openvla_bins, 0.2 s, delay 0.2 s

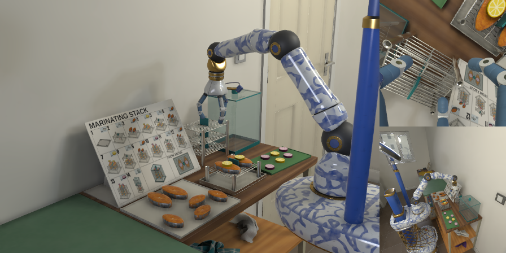R 99 -40 1764, -1 95 33, -63 25 -74, 86, tips 0 -57 147, 43 25 147, -41 24 147. Base. Camera 704, -1 -95 -30

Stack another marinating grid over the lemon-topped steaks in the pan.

117 126 145 128 130 130 99 128 133 128 123 125 128 132 125 128 128 128 128
